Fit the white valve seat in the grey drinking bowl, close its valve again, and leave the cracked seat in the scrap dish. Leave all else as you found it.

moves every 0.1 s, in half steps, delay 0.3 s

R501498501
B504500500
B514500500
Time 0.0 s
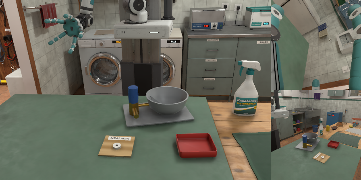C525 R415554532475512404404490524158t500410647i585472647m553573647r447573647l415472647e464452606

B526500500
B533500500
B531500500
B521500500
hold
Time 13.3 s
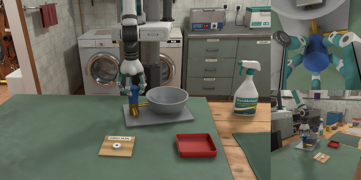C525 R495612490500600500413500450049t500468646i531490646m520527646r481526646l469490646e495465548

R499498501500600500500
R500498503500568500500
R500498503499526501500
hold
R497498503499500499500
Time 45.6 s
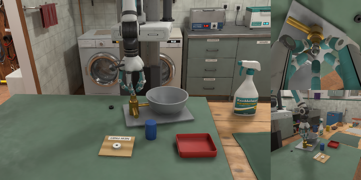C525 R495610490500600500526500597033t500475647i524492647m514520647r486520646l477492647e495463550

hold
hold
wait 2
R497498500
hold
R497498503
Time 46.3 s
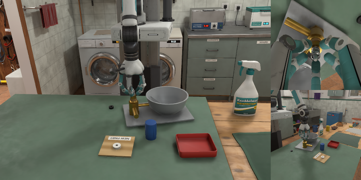C525 R495612490500600500526500597033t500475647i524492647m514520647r486520646l477492647e495465548

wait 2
Rt500503500i497501500m498497500r501498500l503501500
Rt500507500i494502500m496495500r503495500l506502500
Rt500510500i491503500m494492500r505493500l509503500
Rt500506500i495502500m497495500r506492500l505502500
Rt500506500i494502500m497495500r503496500l506502500
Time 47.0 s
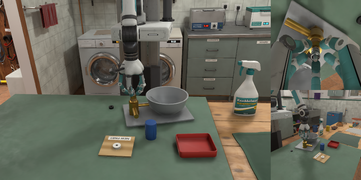C525 R494612490500600500526500597033t500475647i524492647m514520647r486520646l477492647e495465548

Rt500502499i497501499m499498499r502498499l503501499
Rt500504498i495502497m496495497r503496497l506502497
Rt500507496i491503494m494491494r506492494l509503494
R499490501t500508496i490503494m493491494r506491494l510503494
R499468501m493491494
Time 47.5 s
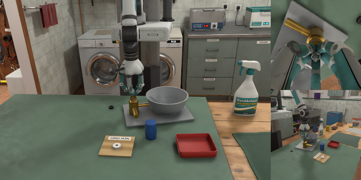C525 R494612490500600500526500597015t500485647i515495647m509513647r491513647l485495647e495465548

R497450503
R496446501t500508496
R487456496500502500500m493491494l509504495
R470476484500506500500m493490493
R452496469500510500500t500508495i490503494r506491494l510504494
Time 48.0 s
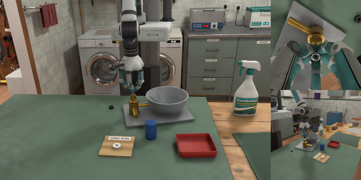C525 R494607490500600500526500597012t500486646i514496646m508512646r491512646l487495646e495462551

R435514460500514500500
R430526457500516500500
R434538461500514500500
R445548467499510501500
R455562474499508501500
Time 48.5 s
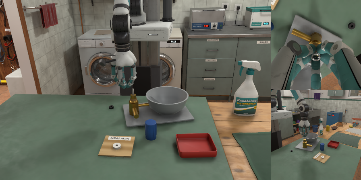C525 R485602484500600500533500594012t500486646i514496646m508511646r491512646l487496646e491463551

R466576480499506501500
R475588486499506501500
R483588491
R489580497
R494564500
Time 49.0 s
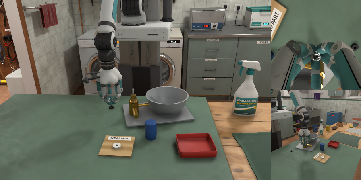C525 R471618475500600500542500591012t500486646i514496646m508511646r491512646l487496646e483476538

R497546503
R500528503
R499510501
R499500501i491502495
hold
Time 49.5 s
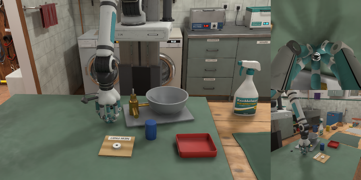C525 R468638473500600500543500590012t500486646i514496646m508511646r491512646l487496646e480491530

hold
Rt500505497i494501497m495494496r504495497l506503497
Rt500501500i499500500m499499500r501499500l501500500
Rt500499500i501500500m500501500r500501500l499500500
Rm500501500r499500500
Rt500499499i501500499m500501499r499501499l499500499
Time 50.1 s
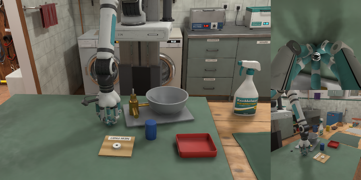C525 R468640473500600500543500590012t500486646i514496646m508511646r491512646l487496646e480492529

Rm501501499
Rt500496500i504499500m503503500r498503500l496499500
Rt500492500i508497500m505507500r495506500l492498500
Rt500490501i509497501m506508501r494508501l491497501
Rr496506501
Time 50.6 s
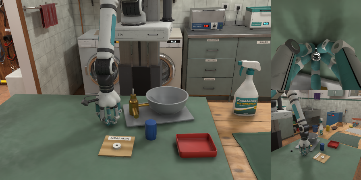C525 R468640473500600500543500590017t500484646i516495646m509513646r490513646l485495646e480492529

Rl496498501
Rl498499500
R500490503i501499500
R500470503
R500444503
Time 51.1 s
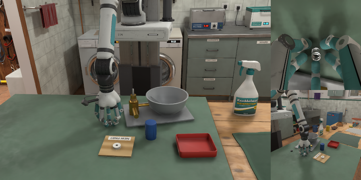C525 R468640473500600500543500590037t500474647i525492646m516521647r485521647l476492647e480492529

R503420506
R511406511501498499500
R524402519501496499500
R534408526500494500500
R545416531500490500500
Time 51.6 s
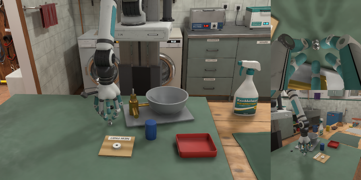C525 R469629473500600499543501590037t500473647i525492646m516522647r485521647l475492646e481484534

R555426538501488499500
R562436543501488499500
R561452544500488500500
R554472540500488500500
R544496533501488499500
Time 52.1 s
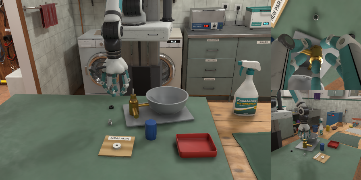C525 R479605480500600499536501593037t500473647i525492646m516522647r485521647l475492646e488466548

R532526524501490499500
R520550514
R508566509
R500568503
R497556503
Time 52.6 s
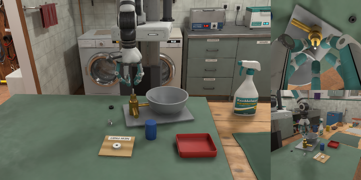C525 R493601490500600500526500597037t500473647i525492646m516522647r485521647l475492646e495459555

R497536503
R499514504
hold
R499498501
hold
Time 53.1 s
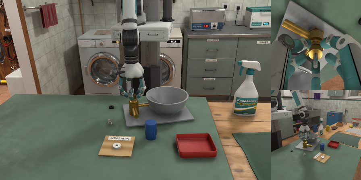C525 R494617490500600500526500597037t500473647i525492646m516522647r485521647l475492647e495468545

Rt500503500i498501500m498497500r502498500l502501500
Rt500507500i495502500m496494500r504495500l506502500
Rt500510500i492503500m496494500r506492500l509503500
Rt500506500i491503500m496495499r503495500l505502500
Rt500505500i495501500m496495499r503495500l505502500
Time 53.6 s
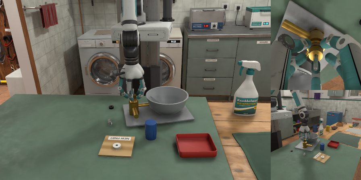C525 R495617490500600500526500597037t500473647i525492646m516522647r485521647l475492646e495468545

Rt500502499i499500499m499498499r502497498l502500499
Rt500506497i496501497m497495497r505493496l506502497
Rt500508496i492503495m494492495r507491494l509503495
R499490504t500508496
R499466504r506491495
R497444503m495493496
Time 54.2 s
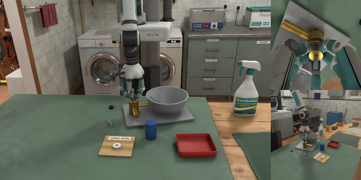C525 R495617490500600500526500597023t500481648i519494647m512516647r489516648l482494647e495468545

R497430503
R493430504
R482444504500504500500
R463468505500508500500
R443500508500514500500t500508496i492502496m494492495r506490494l509504495
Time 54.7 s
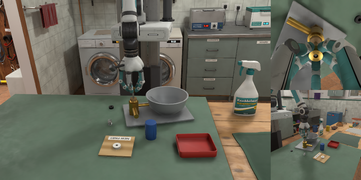C525 R495607490500600500526500597021t500482647i518494646m511515647r489516647l482494646e495462551

R429524511500518500500t500509495i490502495m494491494r507489493l510504494
R428542510500518500500t500510495i489503495m493490494r508488493l511504494
R436558510500516500500
R448574510500512500500
R459586507500510500500
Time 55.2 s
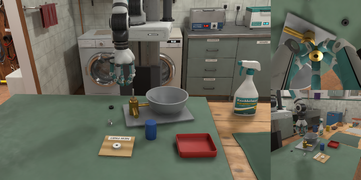C525 R483602492500600500535500594021t500482647i518494646m511515646r489515647l483494646e490459555

R470592504
R480592506499504501500
R490582504
R496566504
R499546504
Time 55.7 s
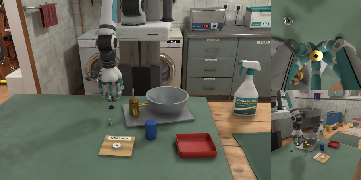C525 R470623493501600500545499589021t500482647i518494646m511515646r489515647l483494646e481472543

R499528501
R499510501t500508496i491502496m494492495r506490494l509504496
Rt500507496i493502496m495494496r505491495l507503496
hold
R500500503l507503496
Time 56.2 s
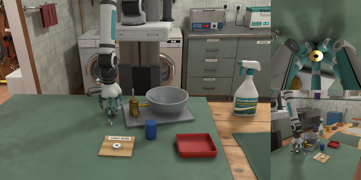C525 R469640493500600500546500589021t500482647i518494646m511515646r489515647l483494646e478484534

Rt500505498i496501498m497496498r503495497l504502498
Rt500501500i499500500m499499500r501499500l501500500
Rt500499500i500500501m500501500r500501500l499500500
Ri501500500m500501500
Rt500499500m501501500r499501500l499500500
Rt500499500i501500500r499501500l499500500
Rt500496500i504499500m503503500r497504500l496499500
Rt500491500i508497500m505507500r494507500l493498500
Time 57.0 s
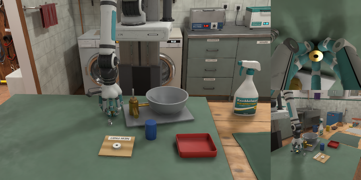C525 R469640494500600499546500589024t500480647i519494647m512516647r488517647l481494646e478484534

Rt500490499i508497500m505507500r493509499l492497500
Rt500492499i505498500r496505500l495498500
Rt500497500r499502500l497499500
Rt500501500m501502500r500499500
R499490501
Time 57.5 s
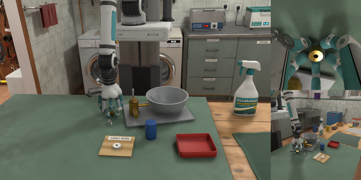C525 R469640494500600500546500589041t500471646i526491646m516522647r483524646l474492646e478484534

R499468501
R500442503m500499500
R501418501r501500500
R507404501500498500500
R517398500500496500500
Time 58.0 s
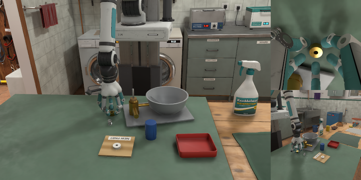C525 R469636494500600500546500589043t500471646i527491646m518524647r482524646l473491646e479482535

R527404499501494499500
R538416496503490500500
R551430495501486501500
R564446493500484500500
R569464493500482497500
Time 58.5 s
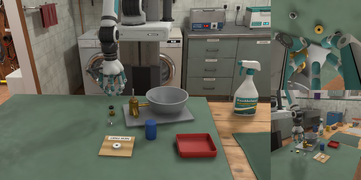C525 R474611493500600499543501590042t500471646i527491646m517523647r483524646l472491646e484465549

R567484493501484499500
R554506495500486500500
R534532497
R516554502499496499500
R504568501
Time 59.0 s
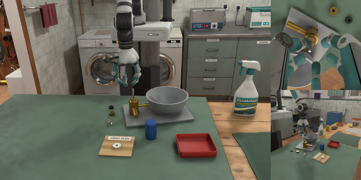C525 R489600491500600500530500595042t500471646i527491646m517523647r483524646l472491646e493459556

R500570503
R497556503
R497536503500500500500
R499516504
R500502503
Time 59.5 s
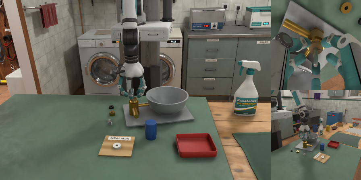C525 R495617490500600500526500597042t500471646i527491646m517523647r483524646l472491646e495467546

hold
hold
Rt500502500i498501500m498498500r501498500l502501500
Rt500506500i494502500m496495500r503495500l505502500
Rt500509500i491503500m494493500r505493500l509503500
Ri495502500m497496500l507502500
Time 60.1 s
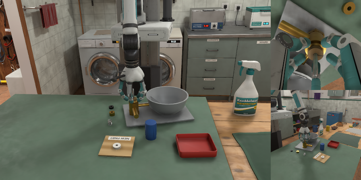C525 R495620490500600500526500597042t500471646i527491646m517523647r483524646l472491646e495470543

Ri495502500m497496500r503496500
Rt500500499i499500499m499499499r501499499l501500499
Rt500503498i494502497m496495497r503495497l505502497
Rt500507497i490503495m494491495r506491495l510503495
R499490501t500506497i492503496m495493496r505493496l508503496
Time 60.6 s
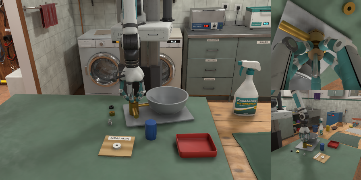C525 R495620490500600500526500597027t500479647i521494647m513517647r487518647l479493647e495470543

R499466501
R497440503
R499418504t500505498i492502497
R503414500
R513428487499496499500
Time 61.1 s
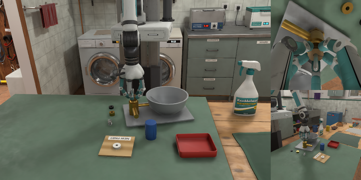C525 R495616490500600500526500597025t500479646i519494646m512516646r488517646l480493646e495468545

R526454469494492500500t500506497i491502495m495493496r505492496l509503496
R547480448486490500500t500506498i492502496m496494497r504493497l508503497
R561502434479486498500
R567520428477486497500
R567532428475486497500t500506497i491502496m495493496r505492495l509503495
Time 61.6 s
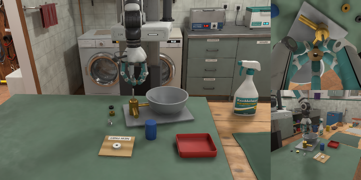C525 R499598485500600496522504597025t500479646i519494646m512516646r488517646l480493646e497459555

R567538428475488497500t500507496i490502495m494492495r506491494l510504494
R565540430476488496500t500508496i489502494m493491494r506490494l511504494
R564544428479490496500
R565544427484490496500
R565544427492490497500
